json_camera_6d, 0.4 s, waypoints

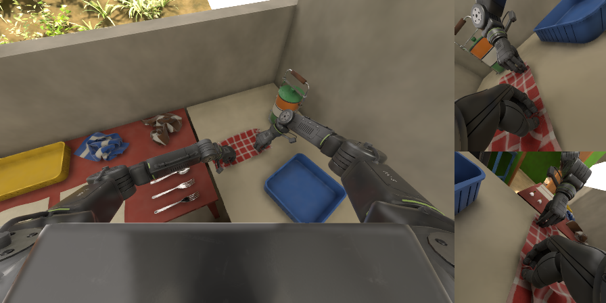R 172 -14 768, 0 50 86, -97 23 -13, 6, tips 13 32 103, 20 50 105, 5 50 104, -8 34 52, -18 33 47. L 8 46 734, 0 50 87, -82 50 -29, 6, tips 13 -32 103, 20 -50 105, 6 -50 105, -8 -34 52, -18 -33 47. Base. Head 0 60. Camera 1473, 0 -50 -87
{"right": {"position": [0.172, -0.014, 0.768], "rotation": [0.261, 0.834, -0.486, -0.965, 0.226, -0.129], "gripper": 0.006, "thumb": [0.013, 0.032, 0.103], "index": [0.020, 0.050, 0.105], "middle": [0.005, 0.050, 0.104], "ring": [-0.008, 0.034, 0.052], "little": [-0.018, 0.033, 0.047]}, "left": {"position": [0.008, 0.046, 0.734], "rotation": [0.579, 0.706, -0.407, -0.815, 0.500, -0.291], "gripper": 0.006, "thumb": [0.013, -0.032, 0.103], "index": [0.020, -0.050, 0.105], "middle": [0.006, -0.050, 0.105], "ring": [-0.008, -0.034, 0.052], "little": [-0.018, -0.033, 0.047]}, "base": [0.000, 0.000, 0.000], "head": [0.000, 1.046]}

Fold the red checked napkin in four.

{"right": {"position": [0.174, -0.015, 0.768], "rotation": [0.261, 0.834, -0.487, -0.965, 0.227, -0.129], "gripper": 0.020, "thumb": [0.013, 0.023, 0.104], "index": [0.020, 0.055, 0.105], "middle": [0.005, 0.055, 0.105], "ring": [-0.008, 0.034, 0.055], "little": [-0.018, 0.033, 0.050]}, "left": {"position": [0.006, 0.048, 0.734], "rotation": [0.579, 0.706, -0.407, -0.815, 0.500, -0.291], "gripper": 0.020, "thumb": [0.012, -0.024, 0.104], "index": [0.020, -0.055, 0.105], "middle": [0.005, -0.055, 0.105], "ring": [-0.008, -0.034, 0.055], "little": [-0.017, -0.033, 0.049]}, "base": [0.000, 0.000, 0.000], "head": [0.002, 1.046]}
